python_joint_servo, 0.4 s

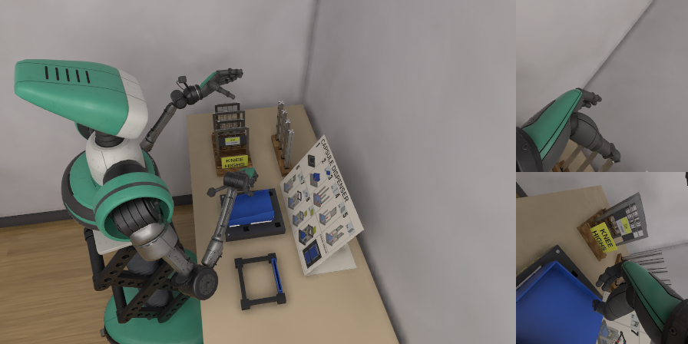R joints 19 27 -36 121 33 -72 -36, 432 -36 101, 40 -12 -91, 25 97 -1, 24, tips 15 27 124, 24 66 125, 6 66 125, -10 40 62, -21 39 58. L joints -1 6 14 138 22 -38 66, 499 252 374, 80 -59 -5, -58 -76 -29, 96, tips 15 12 123, 21 -106 124, 4 -106 125, -13 -107 122, -28 -104 102. Torso joints 317. Base. Camera 57 -838 1209, 30 59 -75, 91 -42 3
right.servo_j([0.340, 0.464, -0.622, 2.117, 0.568, -1.263, -0.623])
right.gripper.move(0.024)
right.move_thumb(0.015, 0.027, 0.124)
right.move_index(0.024, 0.066, 0.125)
right.move_middle(0.006, 0.066, 0.125)
right.move_ring(-0.010, 0.040, 0.062)
right.move_little(-0.021, 0.039, 0.058)
left.servo_j([-0.017, 0.098, 0.240, 2.413, 0.377, -0.663, 1.148])
left.gripper.move(0.096)
left.move_thumb(0.015, 0.012, 0.123)
left.move_index(0.021, -0.106, 0.124)
left.move_middle(0.004, -0.106, 0.125)
left.move_ring(-0.013, -0.107, 0.122)
left.move_little(-0.028, -0.104, 0.102)
torso.move(0.317)
base.move(0.000, 0.000, 0.000)

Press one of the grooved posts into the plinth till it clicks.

right.servo_j([0.376, 0.460, -0.608, 2.148, 0.592, -1.324, -0.604])
right.move_thumb(0.015, 0.026, 0.123)
right.move_ring(-0.010, 0.041, 0.065)
right.move_little(-0.021, 0.039, 0.060)
